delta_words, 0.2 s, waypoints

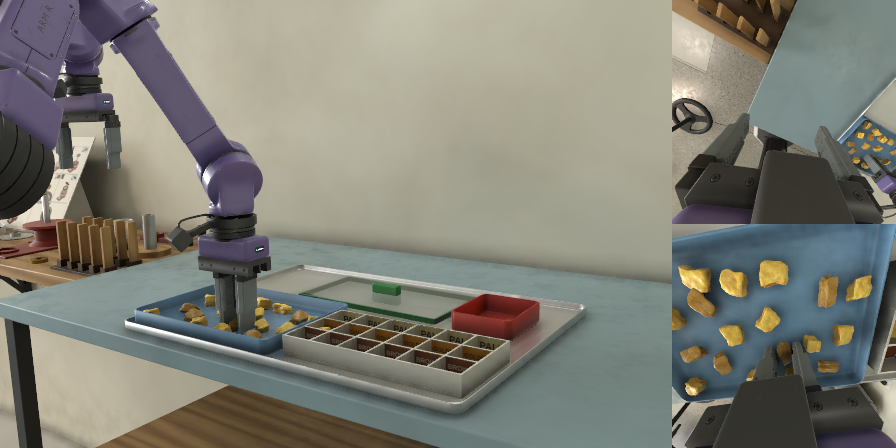R -151 304 976, 0 100 -1, 83 0 -56, 25. L -454 97 1299, 0 100 0, 95 0 -33, 94. Base. Camera 327, -1 17 99, 100 3 0

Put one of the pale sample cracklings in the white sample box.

R right 0 tipaway 0 close 3 L right 0 B500500500
